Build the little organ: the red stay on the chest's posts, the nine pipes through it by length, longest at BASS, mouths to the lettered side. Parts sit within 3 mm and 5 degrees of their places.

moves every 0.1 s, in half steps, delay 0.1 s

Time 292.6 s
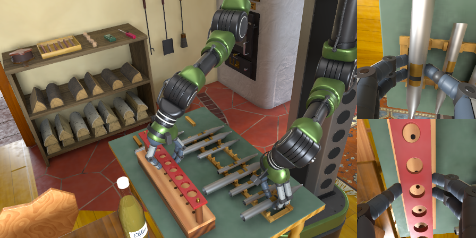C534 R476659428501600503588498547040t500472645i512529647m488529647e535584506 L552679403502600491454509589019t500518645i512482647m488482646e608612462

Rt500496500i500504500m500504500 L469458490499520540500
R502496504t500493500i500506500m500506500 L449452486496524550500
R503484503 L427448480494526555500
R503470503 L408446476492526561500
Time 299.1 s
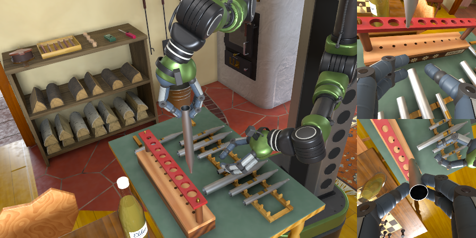C534 R492602410510599505598490515014t500484644i512515647m488515647e537562487 L521655419416554502492485598023t500521646i512481646m488481646e615611472

R461494511494480505500 L571550507514492425500
R472496502495486504500 L573546502512488426500
R478498499496492502500 L573542497510484425500
R486498498 L573536491506480427500
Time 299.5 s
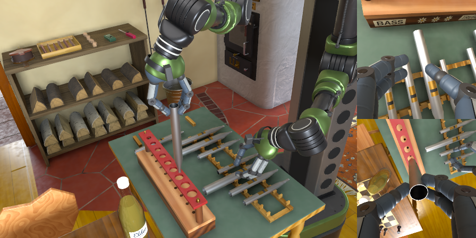C534 R486601411507600503597493525014t500484644i512515647m488515647e535565490 L531663420439579504483482597024t500521645i512480646m488480647e615611472

R494498501 L569532486505478429500
L561524483502474433500
L552518483501474440500
L539510484499476450500
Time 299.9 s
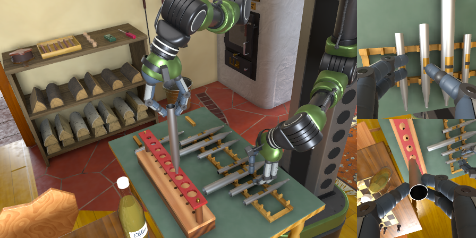C534 R484601411507600502596493527014t500484644i512515647m488515647e534564490 L543670418477597502464489593024t500521645i512480646m488480647e614611470

L527508488497480460500
L518512492498486472500
L509518496
L506516499
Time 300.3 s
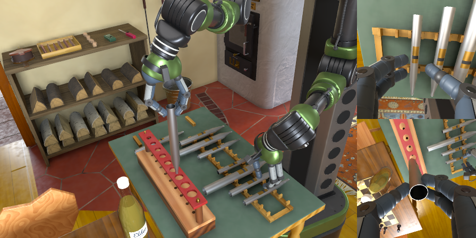C534 R484601411507600502596493527014t500484644i512515647m488515647e534564490 L548672415498600500454499589024t500521645i512480646m488480647e612612467

L503510501
hold
L501500502
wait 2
R501510502502502499500 L501514502
